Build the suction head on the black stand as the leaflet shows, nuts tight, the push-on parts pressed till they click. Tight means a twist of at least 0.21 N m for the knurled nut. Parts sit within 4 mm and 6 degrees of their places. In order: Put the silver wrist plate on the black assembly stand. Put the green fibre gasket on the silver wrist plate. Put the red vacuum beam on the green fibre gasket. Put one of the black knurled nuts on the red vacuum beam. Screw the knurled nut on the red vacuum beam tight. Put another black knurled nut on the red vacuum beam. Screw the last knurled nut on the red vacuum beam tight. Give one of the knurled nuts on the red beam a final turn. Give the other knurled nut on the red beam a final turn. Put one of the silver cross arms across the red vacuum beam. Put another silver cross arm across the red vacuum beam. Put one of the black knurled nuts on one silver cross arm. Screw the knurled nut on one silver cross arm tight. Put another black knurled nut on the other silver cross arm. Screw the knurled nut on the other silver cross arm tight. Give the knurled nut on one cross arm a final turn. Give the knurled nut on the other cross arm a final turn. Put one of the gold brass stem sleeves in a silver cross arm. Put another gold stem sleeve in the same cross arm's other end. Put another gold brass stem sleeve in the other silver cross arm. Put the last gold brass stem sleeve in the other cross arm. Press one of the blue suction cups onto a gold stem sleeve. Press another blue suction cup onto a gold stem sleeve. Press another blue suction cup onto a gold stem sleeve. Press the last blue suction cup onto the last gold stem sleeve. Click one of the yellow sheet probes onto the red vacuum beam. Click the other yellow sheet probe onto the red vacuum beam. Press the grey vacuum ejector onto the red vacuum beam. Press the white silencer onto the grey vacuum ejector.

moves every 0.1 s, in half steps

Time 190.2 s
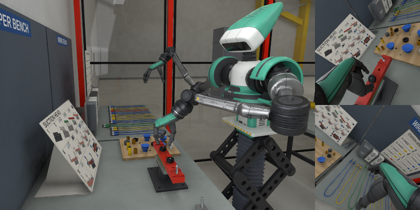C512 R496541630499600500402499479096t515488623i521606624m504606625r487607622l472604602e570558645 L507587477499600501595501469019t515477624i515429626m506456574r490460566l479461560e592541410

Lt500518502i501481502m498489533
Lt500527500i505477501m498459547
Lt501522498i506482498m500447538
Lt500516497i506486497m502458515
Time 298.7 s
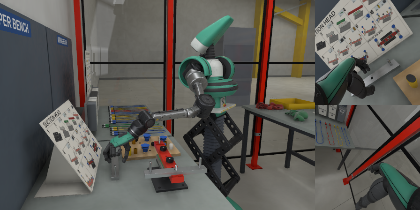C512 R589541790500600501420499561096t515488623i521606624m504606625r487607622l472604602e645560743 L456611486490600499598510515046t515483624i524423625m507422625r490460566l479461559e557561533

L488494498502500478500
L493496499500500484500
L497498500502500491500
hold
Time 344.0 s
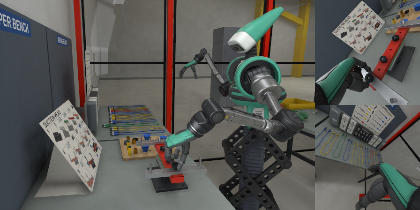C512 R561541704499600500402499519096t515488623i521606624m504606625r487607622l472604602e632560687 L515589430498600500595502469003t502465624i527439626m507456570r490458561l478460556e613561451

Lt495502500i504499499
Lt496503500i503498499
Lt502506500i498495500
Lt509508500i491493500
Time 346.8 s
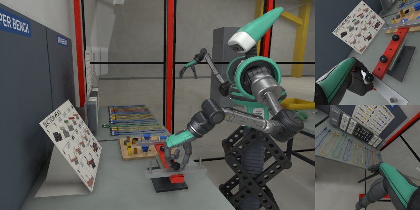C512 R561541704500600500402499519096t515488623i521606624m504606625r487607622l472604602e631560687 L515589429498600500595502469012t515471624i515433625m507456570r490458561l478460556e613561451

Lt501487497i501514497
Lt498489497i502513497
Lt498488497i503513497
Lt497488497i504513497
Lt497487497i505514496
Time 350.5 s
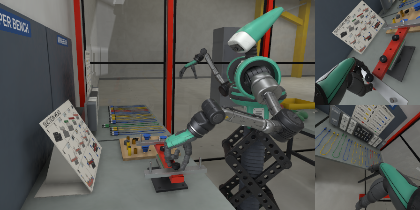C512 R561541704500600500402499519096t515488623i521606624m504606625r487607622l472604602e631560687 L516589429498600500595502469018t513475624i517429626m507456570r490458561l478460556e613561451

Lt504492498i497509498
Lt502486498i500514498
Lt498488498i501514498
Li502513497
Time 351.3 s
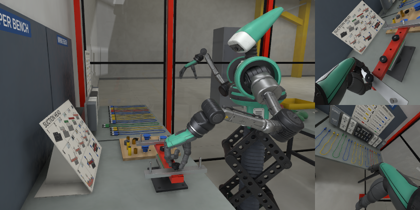C512 R561541704500600500402499519096t515488623i521606624m504606625r487607622l472604602e632560687 L515589430498600500595502469011t511470624i519434626m507456570r490458561l478460556e613561451

Lt497485497i504515496
Lt498484498i502516497
Li500516496
Lt496497500i502504500
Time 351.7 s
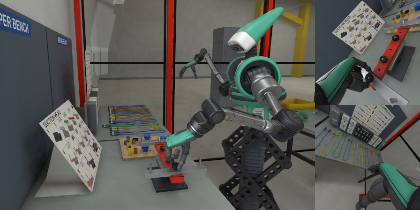C512 R561541704500600500402499519096t515488623i521606624m504606625r487607622l472604602e632560687 L515589430498600500595502469004t503466624i527437626m507456570r490458561l478460556e613561451

Lt496500499i504502499
Lt495502500i504500499
Lt499504500i501498499
Lt505507500i495494500
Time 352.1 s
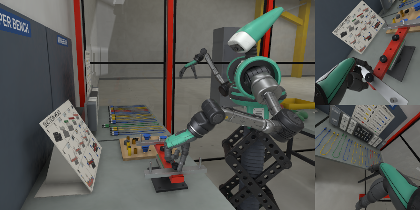C512 R561541704500600500402499519096t515488623i521606624m504606625r487607622l472604602e631560687 L516589429498600500595502469007t498468624i531436625m507456570r490458561l478460556e613561451

Lt512508500i488492500
Lt515507500i486494500
L500500500t511502500i489499500
Lt506495499i495506499
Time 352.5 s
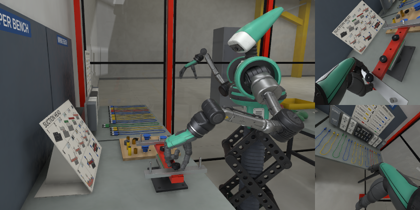C512 R561541704500600500402499519096t515488623i521606624m504606625r487607622l472604602e631560687 L516589429498600500595502469016t514474624i516430625m507456570r490458561l478460556e613561451

Lt502488498i499512498
Lt501486497i501514497
Lt498488497i502514497
Li503513497
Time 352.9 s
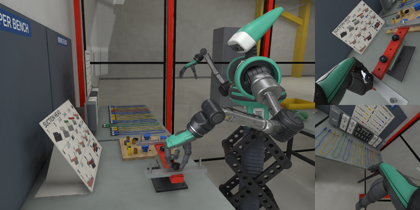C512 R561541704500600500402499519096t515488623i521606624m504606625r487607622l472604602e632560687 L515589429498600500595502469011t514471624i515433625m507456570r490458561l478460556e613561451

Lt497488497i504513497
Lt497487497i505514496
Lt496486497i505515496
Lt497485497i504515496
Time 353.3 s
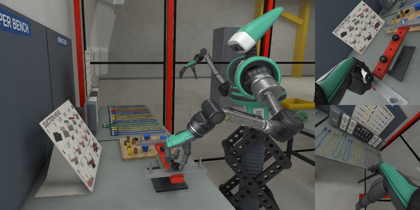C512 R561541704500600500402499519096t515488623i521606624m504606625r487607622l472604602e632560687 L515589429498600500595502469009t508469624i522434626m507456570r490458561l478460556e613561451

Lt498485497i502516496
Lt500485498i501516496
hold
Lt496499500i502503500
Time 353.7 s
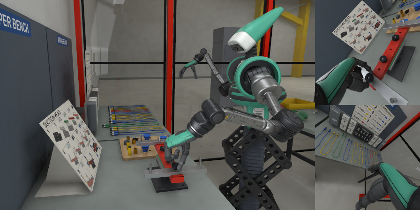C512 R561541704500600500402499519096t515488623i521606624m504606625r487607622l472604602e632560687 L515589429498600500595502469003t502465624i529438626m507456570r490458561l478460556e613561451

Lt495502500i503500500
Lt496503500i502499500
Lt502506500i498496499
Lt510508500i491493500
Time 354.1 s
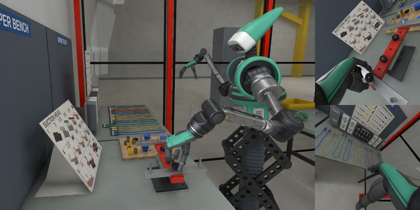C512 R561541704500600500402499519096t515488623i521606624m504606625r487607622l472604602e631560687 L516589429498600500595502469009t500470624i530435625m507456570r490458561l478460556e613561451

Lt515508500i486493500
Lt513504500i487497500
Lt508498499i493503499
Lt503490498i498510498
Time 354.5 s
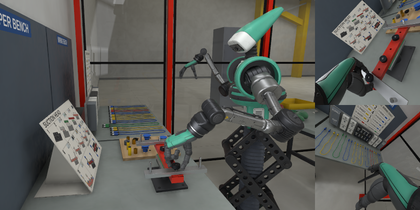C512 R561541704500600500402499519096t515488623i521606624m504606625r487607622l472604602e631560687 L515589429498600500595502469015t515473624i515431625m507456570r490458561l478460556e613561451

Lt502486497i501514497
Lt498488497i502514497
hold
Lt497488498i503513497
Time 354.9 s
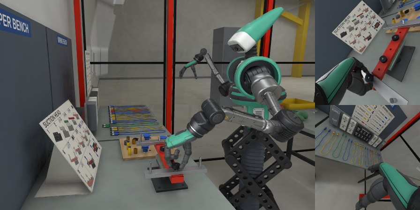C512 R561541704500600500402499519096t515488623i521606624m504606625r487607622l472604602e632560687 L515589430498600500595502469012t514471623i516433625m507456570r490458561l478460556e613561451

Lt497487498i504514497
Lt496486497i505514496
Lt496485497i504515496
Lt497485497i503516496
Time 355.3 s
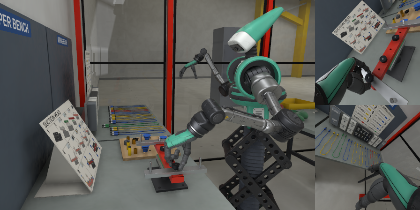C512 R561541704500600500402499519096t515488623i521606624m504606625r487607622l472604602e632560687 L515589429498600500595502469009t507469624i523434626m507456570r490458561l478460556e613561451

Lt499484497i502516496
Lt501485498i500516496
Lt496498500i502504499
Lt496501500i503501499
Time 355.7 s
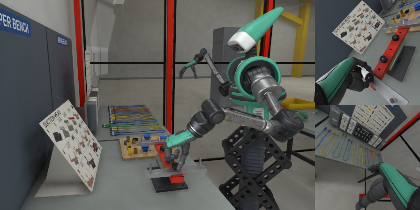C512 R561541704500600500402499519096t515488623i521606624m504606625r487607622l472604602e632560687 L515589429498600500595502469004t500465624i530437626m507456570r490458561l478460556e613561451

Lt496503500i503500500
Lt500505500i500498500
Lt506507500i493494500
Lt513508500i487493500
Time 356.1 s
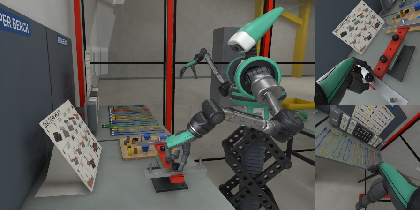C512 R561541704500600500402499519096t515488623i521606624m504606625r487607622l472604602e631560687 L516589429498600500595502469012t502471624i527433626m507456570r490458561l478460556e613561451

Lt515506500i486495500
Lt510501499i491500499
Lt505493499i496507499
Lt502487498i500513498
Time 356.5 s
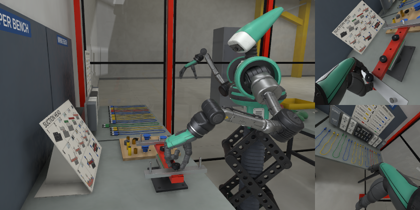C512 R561541704500600500402499519096t515488623i521606624m504606625r487607622l472604602e632560687 L515589429498600500595502469014t515473623i515431625m507456570r490458561l478460556e613561451

Lt501487498i501514498
Lt498488497i502514497
Li504514496
Lt497488497
Lt497487497i505514496
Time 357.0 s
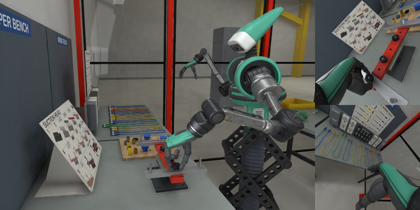C512 R561541704500600500402499519096t515488623i521606624m504606625r487607622l472604602e632560687 L515589429498600500595502469012t513471624i517433626m507456570r490458561l478460556e613561451

Lt496486497i504515496
Lt497485497i504515496
Lt499484498i502516496
Lt501485498i500516496
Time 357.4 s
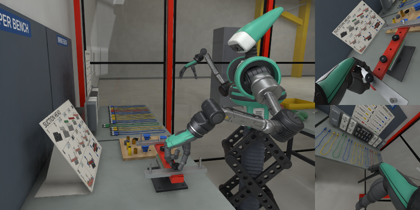C512 R561541704500600500402499519096t515488623i521606624m504606625r487607622l472604602e631560687 L515589429498600500595502469006t504467624i526436626m507456570r490458561l478460556e613561451

Lt503486498i498515496
Lt497500500i503502500
Lt495503500i504499499
Lt498504500i502498499
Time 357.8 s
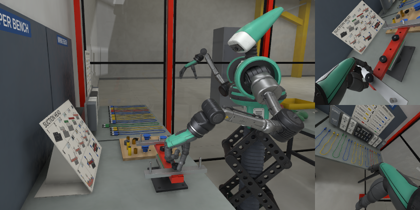C512 R561541704500600500402499519096t515488623i521606624m504606625r487607622l472604602e632560687 L516589430498600500595502469003t500465624i530438626m507456570r490458561l478460556e613561451

Lt503506500i496495500
Lt511508500i490493500
Lt515507500i486494500
Lt512503500i488498500
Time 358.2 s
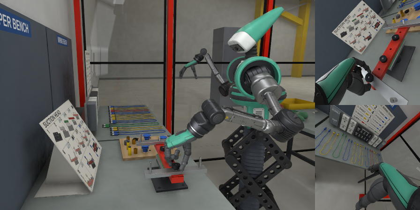C512 R561541704500600500402499519096t515488623i521606624m504606625r487607622l472604602e631560687 L516589429498600500595502469016t508474624i522431625m507456570r490458561l478460556e613561451

Lt507497499i494504499
L500500500t503490498i499511498
Lt501486497i501514497
Lt498488498i502513498
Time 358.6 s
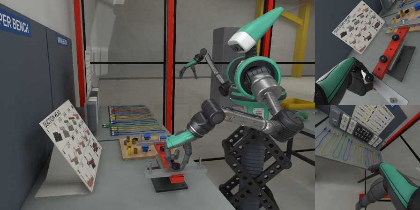C512 R561541704500600500402499519096t515488623i521606624m504606625r487607622l472604602e631560687 L515589429498600500595502469012t515471623i515433625m507456570r490458561l478460556e613561451

Li503513497
Lt497488497i504513497
Lt497487497i504513496
Lt497486497i504514496
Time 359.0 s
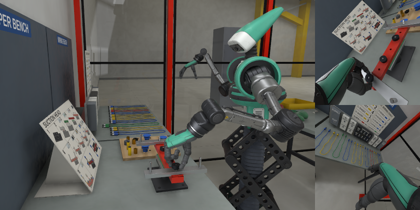C512 R561541704500600500402499519096t515488623i521606624m504606625r487607622l472604602e632560687 L515589429498600500595502469011t510470624i519434626m507456570r490458561l478460556e613561451

Lt498485497i504514496
Lt499485498i503515497
Lt500485498
Li499514496
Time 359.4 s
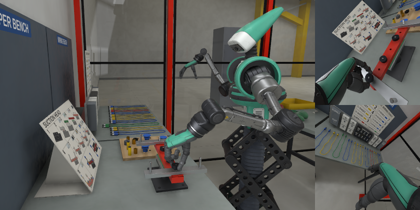C512 R561541704500600500402499519096t515488623i521606624m504606625r487607622l472604602e632560687 L515589429498600500595502469005t504466624i527437626m507456570r490458561l478460556e613561451

Lt497499500i502502499
Lt496502500i504499500
Lt496503500i503498500
Lt501506500i499496500
